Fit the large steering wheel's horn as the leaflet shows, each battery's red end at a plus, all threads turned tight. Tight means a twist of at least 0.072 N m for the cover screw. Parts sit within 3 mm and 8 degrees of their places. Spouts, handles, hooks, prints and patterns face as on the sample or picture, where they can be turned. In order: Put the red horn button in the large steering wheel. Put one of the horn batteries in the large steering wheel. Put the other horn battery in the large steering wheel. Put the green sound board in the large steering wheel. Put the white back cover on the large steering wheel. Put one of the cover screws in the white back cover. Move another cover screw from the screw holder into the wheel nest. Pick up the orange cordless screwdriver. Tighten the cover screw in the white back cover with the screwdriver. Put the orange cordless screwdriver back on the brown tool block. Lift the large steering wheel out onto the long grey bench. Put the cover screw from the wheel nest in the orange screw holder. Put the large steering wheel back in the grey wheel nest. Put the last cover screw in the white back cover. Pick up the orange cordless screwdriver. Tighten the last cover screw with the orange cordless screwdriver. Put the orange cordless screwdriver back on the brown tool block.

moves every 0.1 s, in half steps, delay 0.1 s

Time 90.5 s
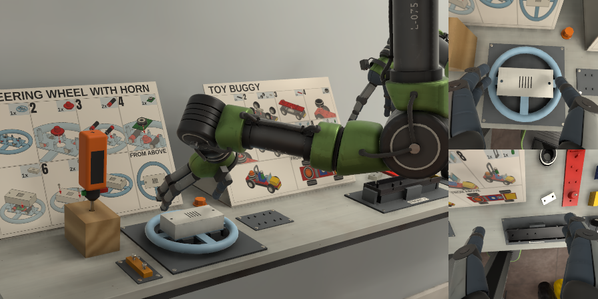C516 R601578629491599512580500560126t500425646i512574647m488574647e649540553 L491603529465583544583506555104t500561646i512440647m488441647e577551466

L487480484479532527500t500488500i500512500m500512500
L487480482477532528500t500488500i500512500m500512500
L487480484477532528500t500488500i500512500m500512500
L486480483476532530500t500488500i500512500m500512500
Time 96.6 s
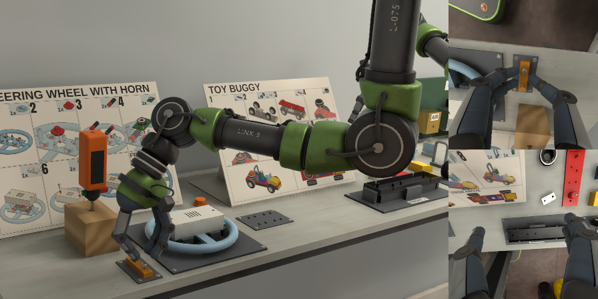C516 R601578629491599512580500560126t500425646i512574647m488574647e649540553 L474617491505600503419506441015t500517646i512485647m488485647e566553470

L501516499
hold
hold
hold
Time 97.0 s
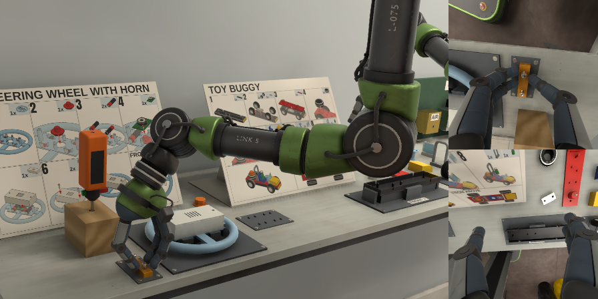C516 R601578629491599512580500560126t500425646i512574647m488574647e649540553 L474621491505600503419506441015t500517646i512485647m488485647e566553470

Lt500496500i500504500m500505500
Lt500495500i500505500m500506500
Lt500495500i500505500
Lt500494500i500505500m500506500
Lt500494500i500505500m500506500
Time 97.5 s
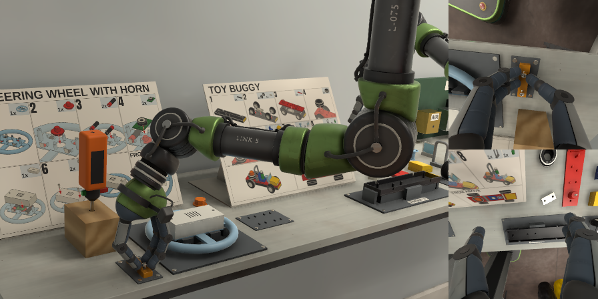C516 R601578629491599512580500560126t500425646i512574647m488574647e649540553 L474621491505600503419506441006t500513646i512489647m488490647e566553470

Lt500494500i500506500
Lt500498499i500502499m500503498
Lt500495497i500505497m500506497
Lt500494496i500506496m500507496
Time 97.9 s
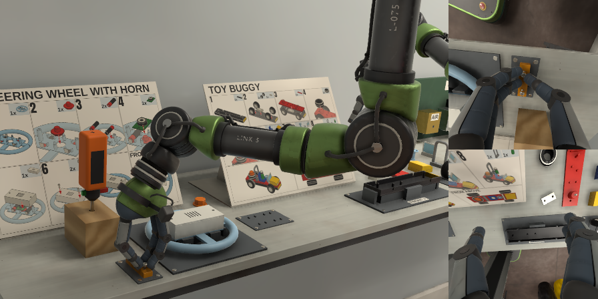C516 R601578629491599512580500560126t500425646i512574647m488574647e649540553 L474621491505600503419506441002t500510646i512490648m488491648e566553470

hold
Li500505498m500506497
hold
hold
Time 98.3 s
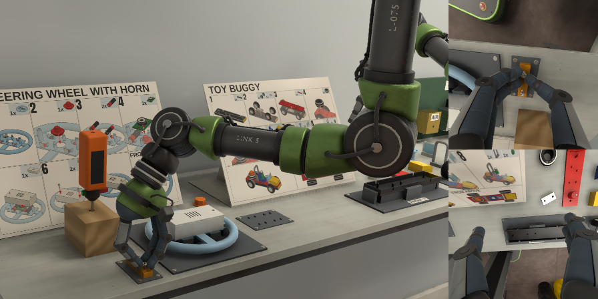C516 R601578629491599512580500560126t500425646i512574647m488574647e649540553 L474621491505600503419506442002t500510645i512491646m488491647e566553470

L501496499
L501492499
L501486499
L501482499
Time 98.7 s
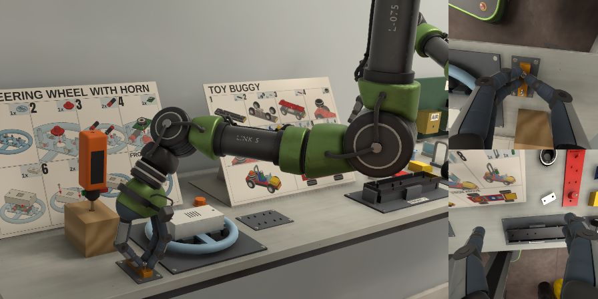C516 R601578629491599512580500560126t500425646i512574647m488574647e649540553 L474620491505600503419506441001t500510645i512491646m488492647e566553470

L501482499i500506498
L501484499
L501488499i500507497
Lt500496499
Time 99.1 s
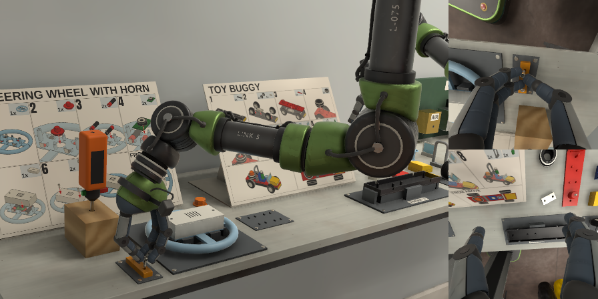C516 R601578629491599512580500560126t500425646i512574647m488574647e649540553 L474618491505600503419506442000t500508644i512490647m488496645e566553470

hold
hold
L501482499
L501464499
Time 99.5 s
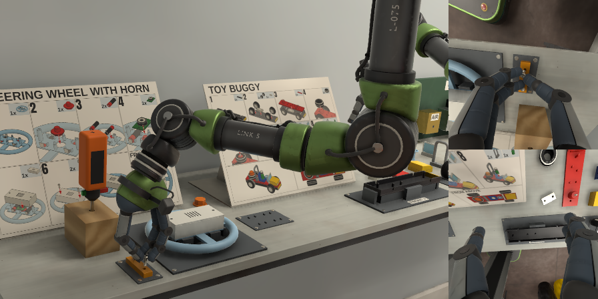C516 R601578629491599512580500560126t500425646i512574647m488574647e649540553 L474617491505600503419506441000t500508645i512490647m488496645e566553470

L503442503
L504432510500498500500
L508430528501494499500
L514438551503492497500
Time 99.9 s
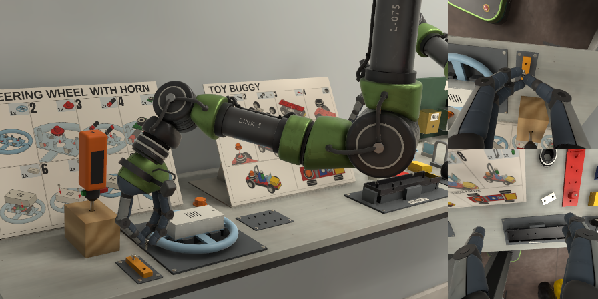C516 R601578629491599512580500560126t500425646i512574647m488574647e649540553 L474610492505600503419506441000t500508645i512490647m488496645e567553470

L521456581503486494500
L525474605503484492500
L528492616503482492500
L528506613503482492500
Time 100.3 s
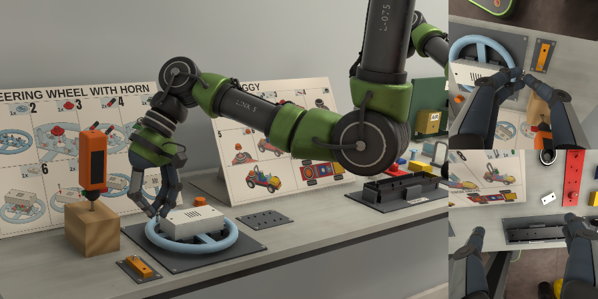C516 R601578629491599512580500560126t500425646i512574647m488574647e649540553 L477601506507600505424509435000t500508645i512490647m488497645e562553471

L525518593503484494500
L521524569503488494500
L513526541
L506522520
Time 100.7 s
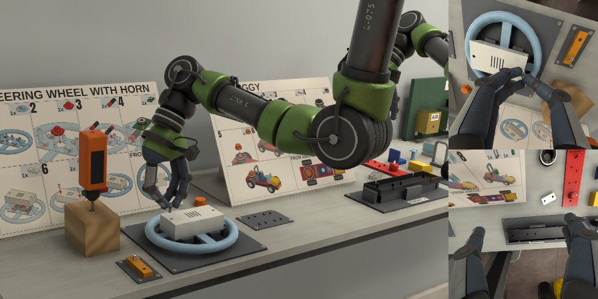C516 R601578629491599512580500560126t500425646i512574647m488574647e649540553 L481604522510599507431512429000t500508645i512490647m488497645e556553476

L503516506
hold
hold
hold
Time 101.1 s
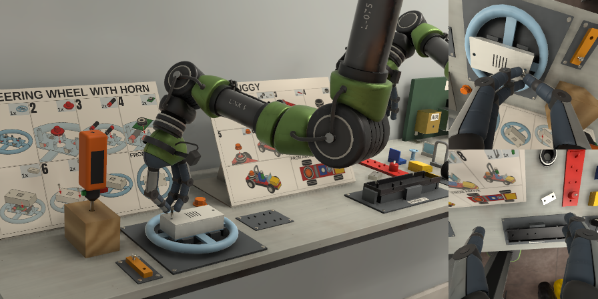C516 R601578629491599512580500560126t500425646i512574647m488574647e649540553 L482607524511599507431513429000t500508645i512490647m488497645e554553477

hold
L503500497500500503500
L501500496499498504500
L503502497
L501504499500500503500
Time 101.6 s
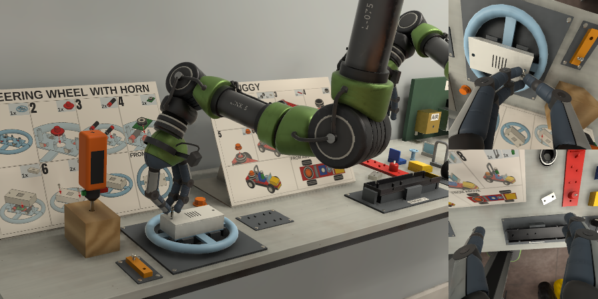C516 R601578629491599512580500560126t500425646i512574647m488574647e649540553 L482607523509599507431511428000t500508645i512490647m488497645e555553477

L501506499
hold
L501502499
hold
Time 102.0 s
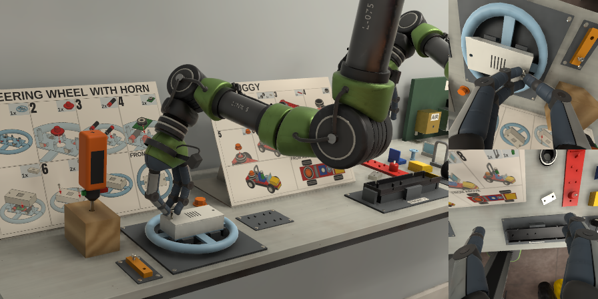C516 R601578629491599512580500560126t500425646i512574647m488574647e649540553 L482608523509599507431511428000t500508645i512490647m488497645e555553476

hold
hold
hold
hold
hold
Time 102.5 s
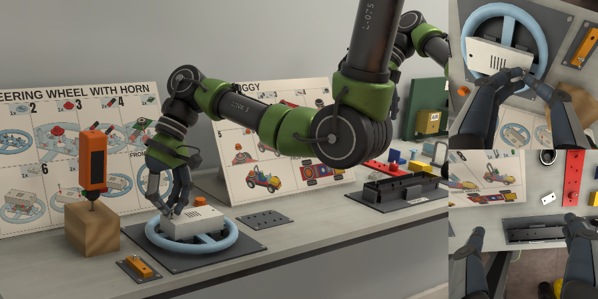C516 R601578629491599512580500560126t500425646i512574647m488574647e649540553 L482608523509599507431511428000t500508645i512490647m488497645e555553476

hold
hold
hold
L500500500
L500502500
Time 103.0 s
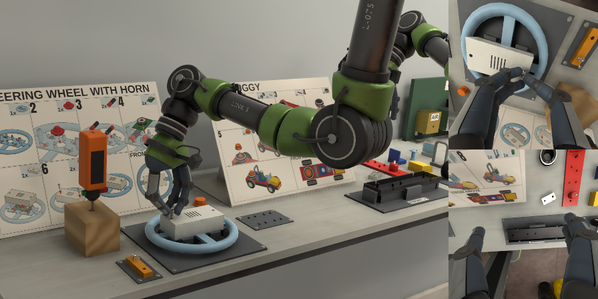C516 R601578629491599512580500560126t500425646i512574647m488574647e649540553 L482608523509599507431511428000t500508645i512490647m488497645e555553476

hold
L501502499
hold
hold
hold
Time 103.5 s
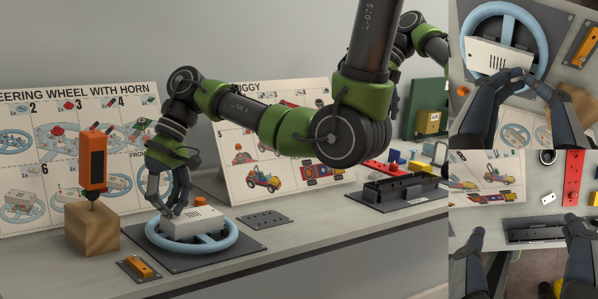C516 R601578629491599512580500560126t500425646i512574647m488574647e649540553 L482609523509599507431511428000t500508645i512490647m488497645e555553476

L501500499
L501502499
hold
hold
hold
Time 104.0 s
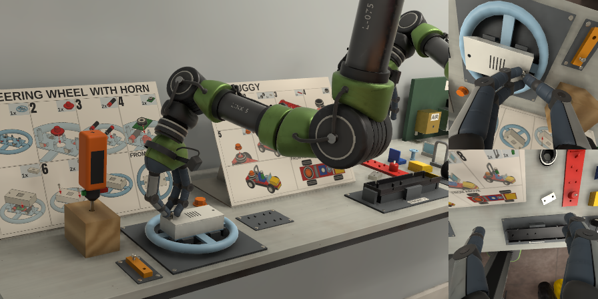C516 R601578629491599512580500560126t500425646i512574647m488574647e649540553 L482609523509599507431511428000t500508645i512490647m488497645e555553476

hold
Lt500497499i500506498
Lt500499500i500502499
Lt500501500i500499500m500499500
Lt500502500i500498500m500497500
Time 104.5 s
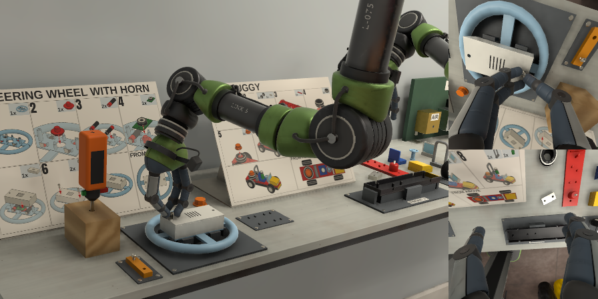C516 R601578629491599512580500560126t500425646i512574647m488574647e649540553 L482609523509599507431511428000t500509645i512490647m488497645e555553476

Lt500503500i500497500m500496501
Lt500504500i500496500m500495501
Lm500496500
Lt500503500i500499500m500495501
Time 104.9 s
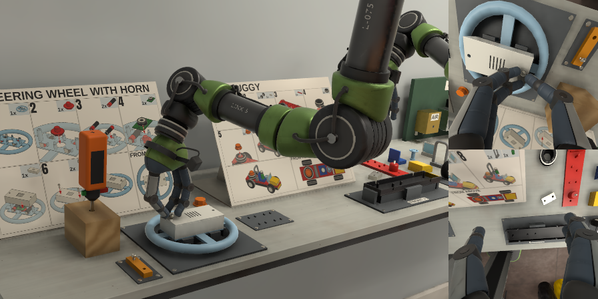C516 R601578629491599512580500560126t500425646i512574647m488574647e649540553 L482609523509599507431511428005t500512645i512487647m488493645e555553476

Lm500495501
hold
Lm500497501
hold
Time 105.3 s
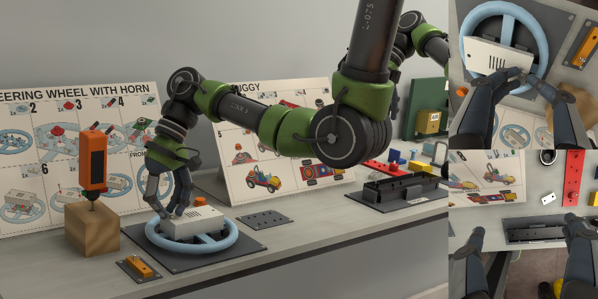C516 R601578629491599512580500560126t500425646i512574647m488574647e649540553 L482609523509599507431511428011t500515645i512486647m488488646e555553476

hold
Lm500499500
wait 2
L499488490
L492476480499504501500t500502500i500499500m500498500
L479466456500508503500
L466468435499514504500
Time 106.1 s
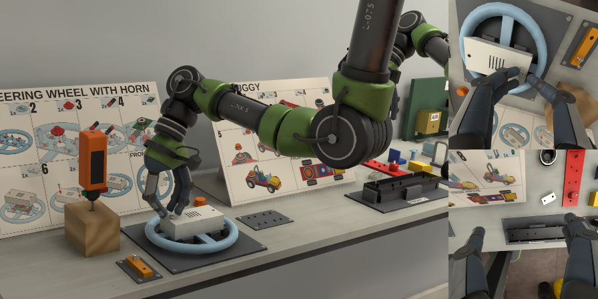C516 R601578629491599512580500560126t500425646i512574647m488574647e649540553 L481608523509599507431511428012t500515645i512486647m488486647e555553476

L452480412497518506500
L446496401496520507500
L449516407496518507500
L459530422497516506500
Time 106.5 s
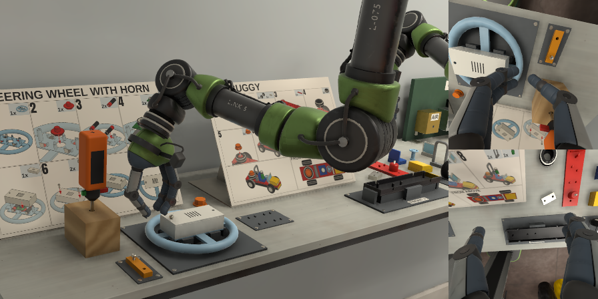C516 R601578629491599512580500560126t500425646i512574647m488574647e649540553 L474604510507600505424508435015t500517645i512485647m488484647e558553474

L473540450
L486540472
L496528487499502501500
hold
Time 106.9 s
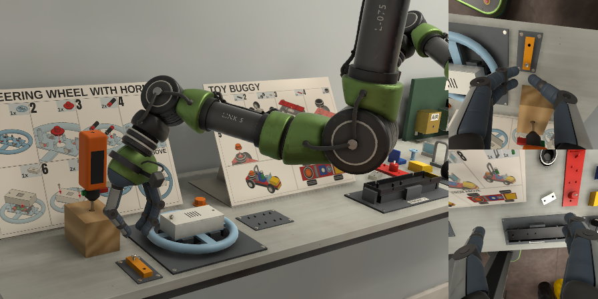C516 R601578629491599512580500560126t500425646i512574647m488574647e649540553 L468610500505600504420506441015t500517645i512485647m488484647e559553473

hold
hold
hold
L500510500
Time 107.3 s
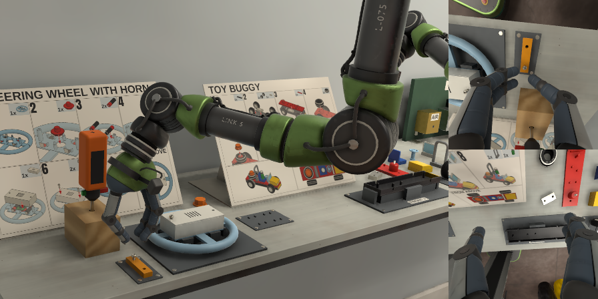C516 R601578629491599512580500560126t500425646i512574647m488574647e649540553 L468612499505600503419506441015t500517645i512485647m488484647e559553473

L500524500
L501536501
L501540501500500503500
L500536500
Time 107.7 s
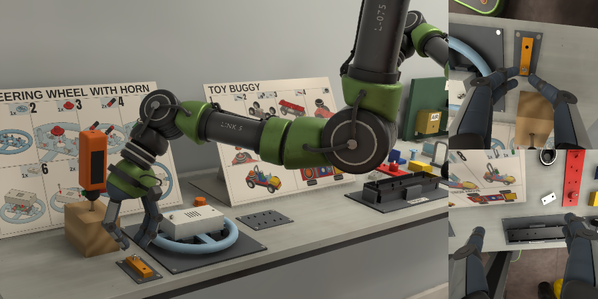C516 R601578629491599512580500560126t500425646i512574647m488574647e649540553 L468616499505600503419506441015t500517645i512485647m488484647e558553473

L501528499
L501516499
hold
hold
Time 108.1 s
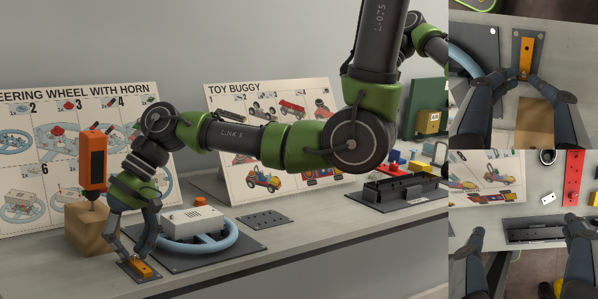C516 R601578629491599512580500560126t500425646i512574647m488574647e649540553 L468621499504600503419505441015t500517645i512485647m488484647e558553473

hold
Lt500496500i500505500m500504500
Lt500495500i500506500m500505500
Lt500495500m500505500
Lt500495500i500506500m500505500
Lt500495500i500506500m500505500
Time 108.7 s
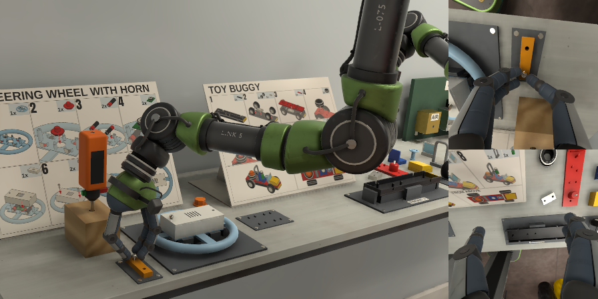C516 R601578629491599512580500560126t500425646i512574647m488574647e649540553 L468621499504600503419505441007t500513646i512489647m488488647e558553473

Lt500499500i500502499m500505500
Lt500499500i500503499m500503500
Lt500496498i500505497m500503498
Lt500492497i500508497m500505497
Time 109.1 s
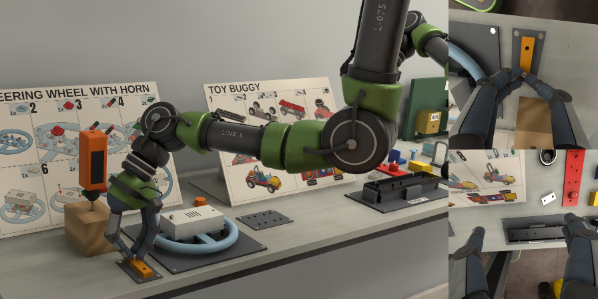C516 R601578629491599512580500560126t500425646i512574647m488574647e649540553 L468621500503600503419505441003t500511646i512491648m488491648e558553473

hold
Lt500493497
hold
hold
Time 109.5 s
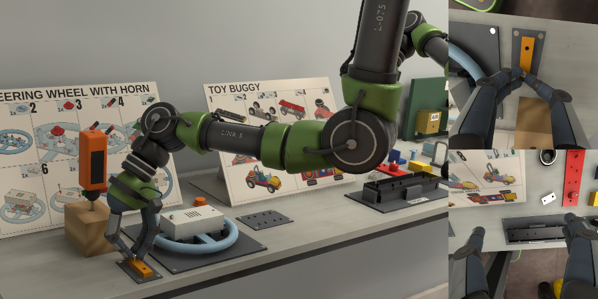C516 R601578629491599512580500560126t500425646i512574647m488574647e649540553 L468621500503600503419505441002t500510646i512491647m488491647e558553473

L501496499
L501490499
L500486497
L500482497
L501482499
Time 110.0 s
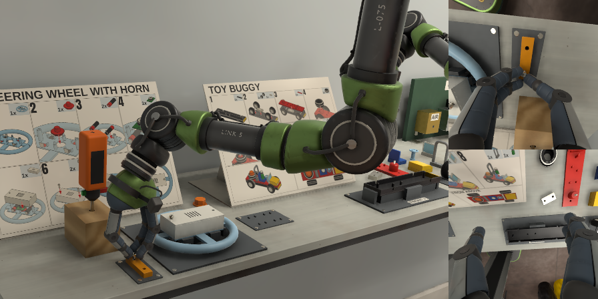C516 R601578629491599512580500560126t500425646i512574647m488574647e649540553 L468620499504600503419505441000t500509645i512491648m488495645e558553473

L501484499
L501488499
Lt500498499i500507497m500499500
Lt500499500i500506498m500498501
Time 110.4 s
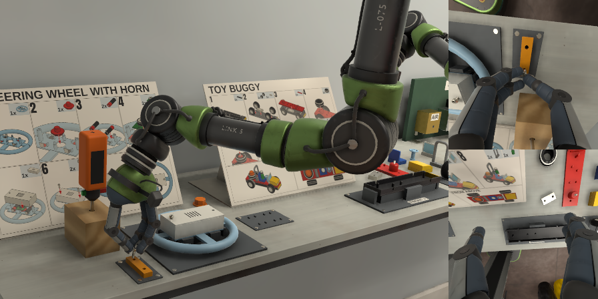C516 R601578629491599512580500560126t500425646i512574647m488574647e649540553 L468617499503600503419505441000t500508645i512491648m488496645e559553473

hold
hold
Li500505498
hold
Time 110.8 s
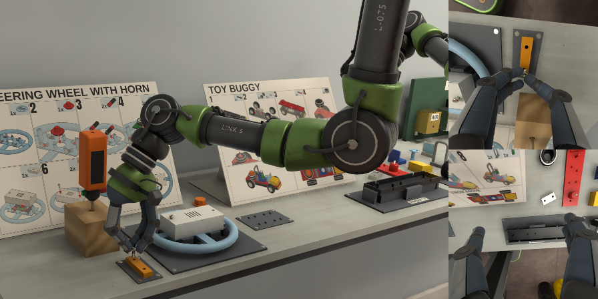C516 R601578629491599512580500560126t500425646i512574647m488574647e649540553 L468617499504600503419505441000t500510646i512491648m488494645e559553473

hold
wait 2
L501484499
L503466500
L504444501
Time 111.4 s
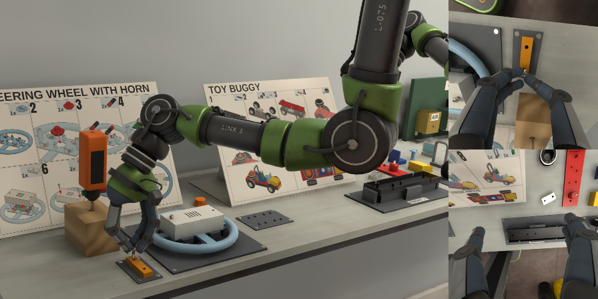C516 R601578629491599512580500560126t500425646i512574647m488574647e649540553 L468617499504600503419505441000t500510646i512491648m488494646e559553473

L508432506
L520430520500504497500
L534436537500506497500
L552450558501508496500
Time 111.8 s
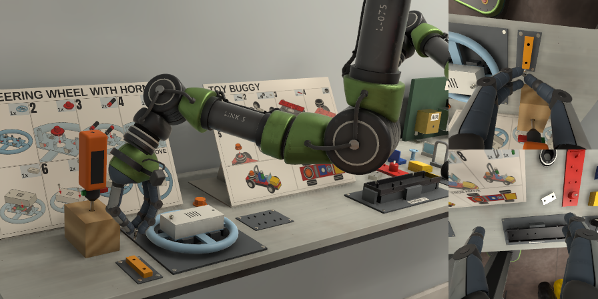C516 R601578629491599512580500560126t500425646i512574647m488574647e649540553 L469607501504600503419505441000t500510646i512491648m488494646e559553473

L568462577501510496500
L580476589501512493500
L586486595501512493500t500496499i500506498
L587496596501512493500t500495498i500506497m500501500
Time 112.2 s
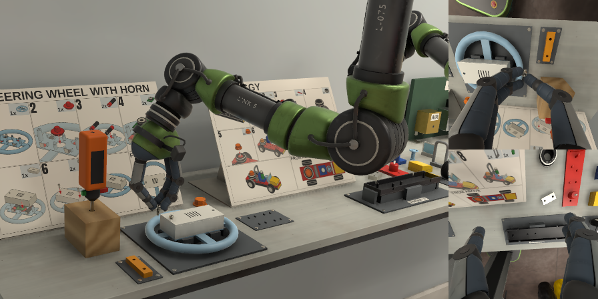C516 R601578629491599512580500560126t500425646i512574647m488574647e649540553 L479600512506600503416507446000t500510646i512491648m488494646e561553472

L587504596503512494500i500507497m500501499
L583514592503512494500t500494497m500502499
L576520585503510494500
L561526569501508496500i500508497
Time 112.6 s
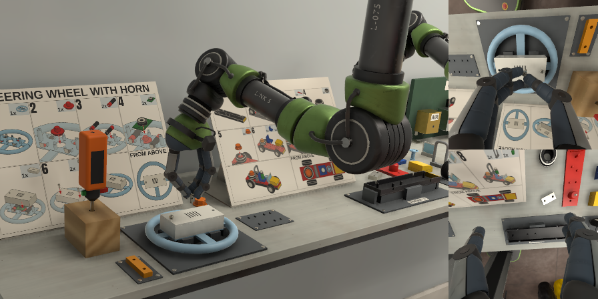C516 R601578629491599512580500560126t500425646i512574647m488574647e649540553 L493600529509600503413509452000t500509645i512492647m488495645e561553471

L545530551501506496500
L527528530
L516524513t500498499i500507497m500499500
L506514503t500499500i500506497m500498501
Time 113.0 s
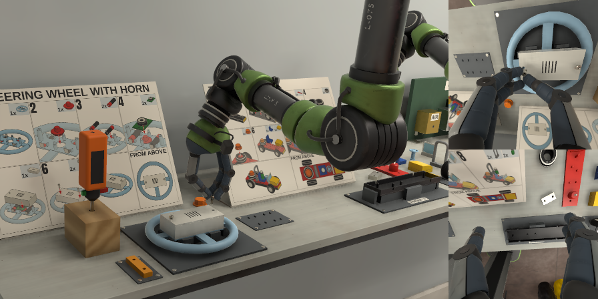C516 R601578629491599512580500560126t500425646i512574647m488574647e649540553 L502605539511599503411511456000t500508645i512491648m488496645e559553473

Li500501500
Lt500499500
Lt500498499i500501500m500501500
L501500499t500497499i500502499
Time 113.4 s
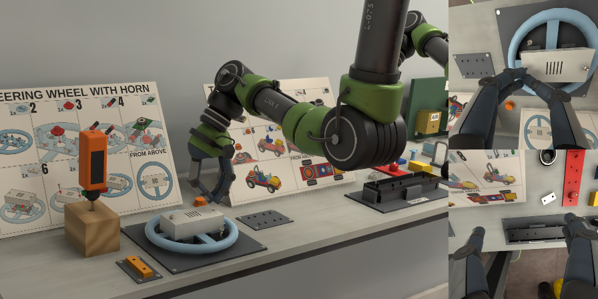C516 R601578629491599512580500560126t500425646i512574647m488574647e649540553 L502606539512599503411512456000t500507644i512496646m488494646e559553473

Lt500497499i500503499m500502499
Lt500497499m500502499
Lt500500501i500501500m500500501
Lm500500501
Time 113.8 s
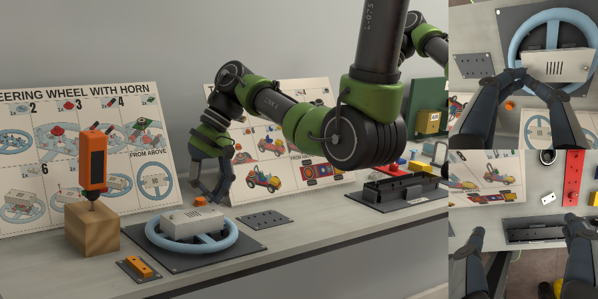C516 R601578629491599512580500560126t500425646i512574647m488574647e649540553 L502607539512599503411512456000t500505644i512496646m488495645e559553473

hold
Lt500498499i500502499m500502499
Lt500495497i500505498m500504498
L496490496501500501500
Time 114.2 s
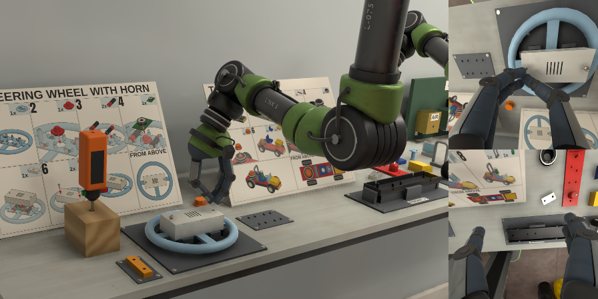C516 R601578629491599512580500560126t500425646i512574647m488574647e649540553 L502607539512599503411512456000t500506645i512496646m488495646e559553473

L487476493503500506500t500499500i500502500m500501500
L473458487507498513500t500502501i500499500m500498501
L459440482510496521500t500514502i500486501m500486501
L443426474514494528500t500526502i500479501m500474501
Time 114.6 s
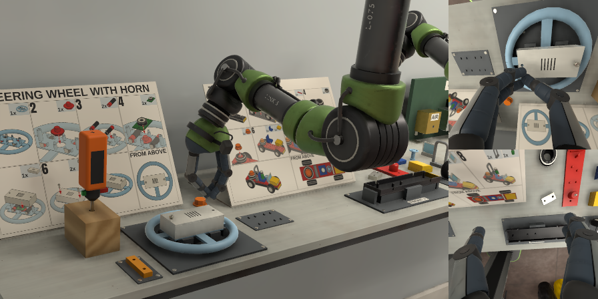C516 R601578629491599512580500560126t500425646i512574647m488574647e649540553 L500602538508600505411509455000t500506645i512496646m488495646e560553473

L431418470517492534500t500528500i500475500m500475500
L424416466518490538500i500478500m500480500
L418416463517490540500t500510499
L415418463514490534500
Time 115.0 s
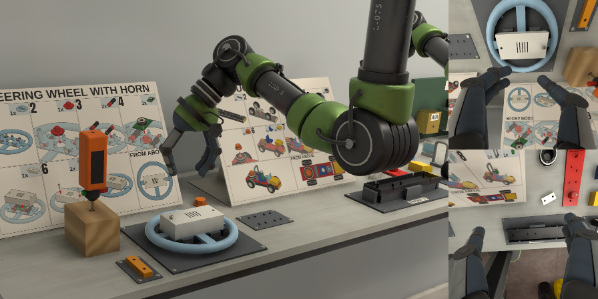C516 R601578629491599512580500560126t500425646i512574647m488574647e649540553 L487589534488598515413497452047t500534645i512470647m488469647e563553469

L411420464508490525500
L405422464501490513500
L401422463493490499500
L398426463484490484500
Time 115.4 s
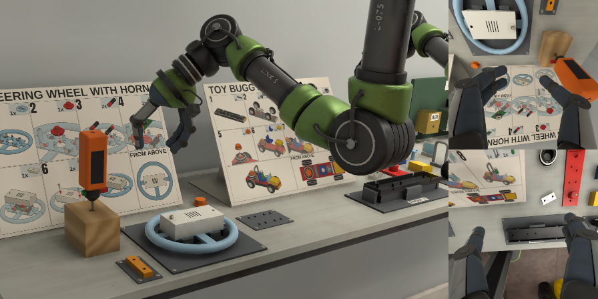C516 R601578629491599512580500560126t500425646i512574647m488574647e649540553 L472576528474595518417488446053t500536645i512466647m488466647e562553470

L395428463480490475500
L397436464480492469500
L405444464480492469500
L422460470485494473500
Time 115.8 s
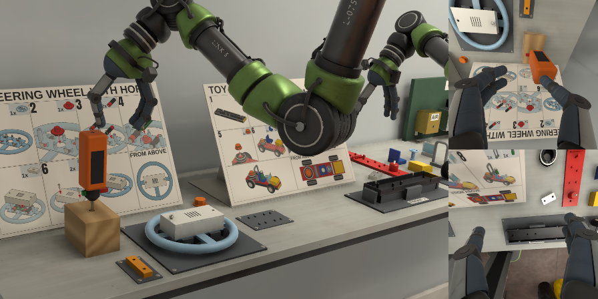C516 R601578629491599512580500560126t500425646i512574647m488574647e649540553 L457566523485599508418493443053t500536645i512466647m488466647e543551484

L443476477489494480500
L466490486492496489500
hold
L497496497
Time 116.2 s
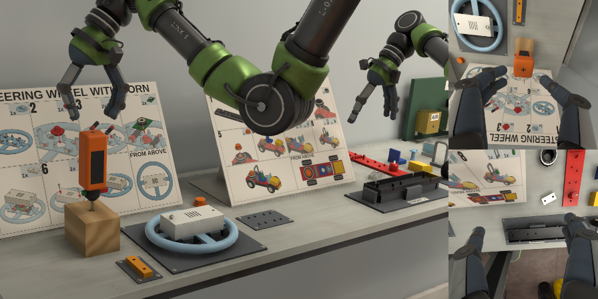C516 R601578629491599512580500560126t500425646i512574647m488574647e649540553 L445561518499600500420499441053t500536645i512466647m488466647e527545491

L501498499500500500500
hold
hold
L504512499
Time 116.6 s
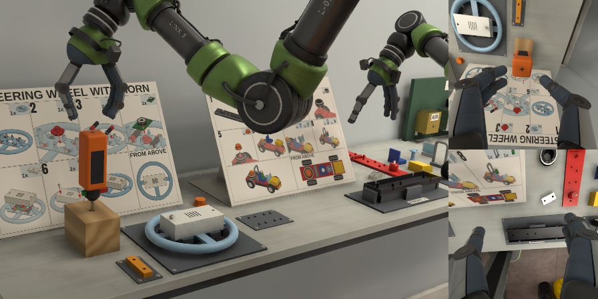C516 R601578629491599512580500560126t500425646i512574647m488574647e649540553 L445561518500600499420499441053t500536645i512466647m488466647e526545491

L504528499
L507552499
L504568499
L504584499
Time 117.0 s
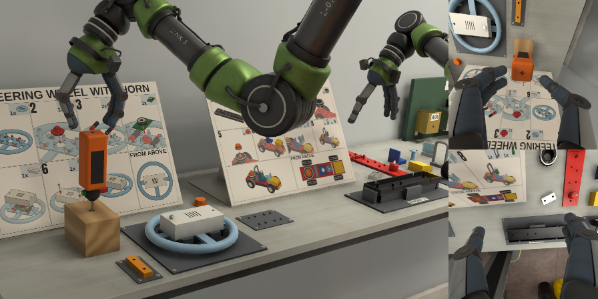C516 R601578629491599512580500560126t500425646i512574647m488574647e649540553 L445566518500600499420500441053t500536645i512466647m488466647e528545490

L504592499
L504594499
L504586499
L503572497
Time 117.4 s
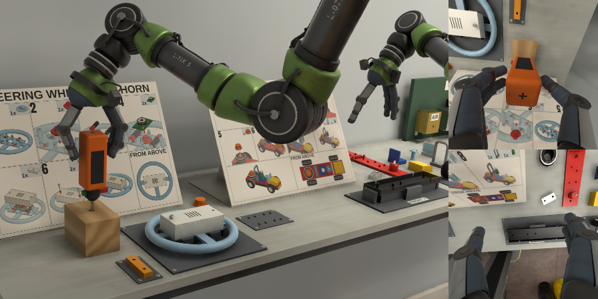C516 R601578629491599512580500560126t500425646i512574647m488574647e649540553 L445582518500600499420500441053t500536645i512466647m488466647e532547488

L501558499
L501542499
L501528499
hold
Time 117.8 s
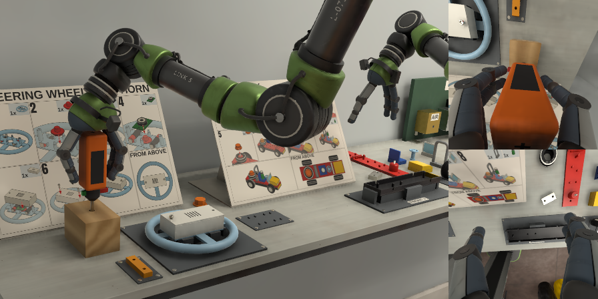C516 R601578629491599512580500560126t500425646i512574647m488574647e649540553 L445592518500600499420500441053t500536645i512466647m488466647e534548487

hold
L504500499
hold
hold
L501498499
